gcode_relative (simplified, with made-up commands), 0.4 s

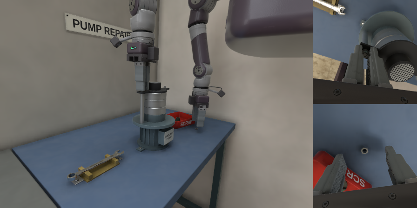R 312 -220 42, 1 0 -100, -64 77 0, 66. L 386 73 215, -1 0 -100, 19 -98 0, 12. Base. Camera 56 447 276, 58 -79 -23, -80 -60 3

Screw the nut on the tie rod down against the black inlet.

T2 G91 G1 X-0.1 Y0.2 Z0.1 A-0.1 B0.1 C18.0 S26.9
